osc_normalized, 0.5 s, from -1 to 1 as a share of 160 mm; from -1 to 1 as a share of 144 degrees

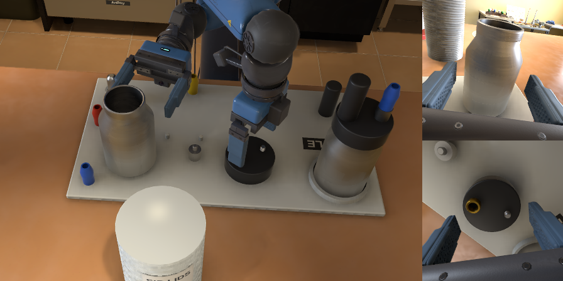R 627 75 81, 0 0 -100, -86 51 0, 94. L 583 -128 107, 96 -25 -9, -25 -97 0, 94. Camera 1193 20 736, -65 -2 -76, -9 99 5

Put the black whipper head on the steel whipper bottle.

[0.009, 0.011, -0.028, -0.002, 0.000, 0.012, -1.00, 0.000, 0.000, 0.000, 0.000, 0.000, 0.000, -1.00]
